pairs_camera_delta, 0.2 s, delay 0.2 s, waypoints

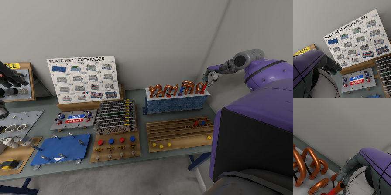R 365 -91 610, -1 68 73, -13 -72 68, 24, tips 15 27 124, 23 66 125, 6 66 125, -10 40 66. L -322 -6 244, 0 72 70, 45 62 -64, 96, tips 15 12 123, 21 -106 124, 4 -106 125, -13 -107 122. Base. Head -27 44. Camera 609, 0 -72 -70

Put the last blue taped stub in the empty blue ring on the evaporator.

R: position x=+1 y=+43 z=-43 rotation rx=-0.8 ry=-0.1 rz=-0.2 grip=-1 thumb thumb_x=+0 thumb_y=+1 thumb_z=+0 index index_x=+0 index_y=+0 index_z=+0 middle middle_x=+0 middle_y=+0 middle_z=+0 ring ring_x=+0 ring_y=+0 ring_z=+0 | L: position x=+0 y=+0 z=+0 rotation rx=-0.1 ry=-0.1 rz=+0.0 | base forward=-1 left=+0 turn_left=+0.0 | head pan=-0.3 tilt=-0.1
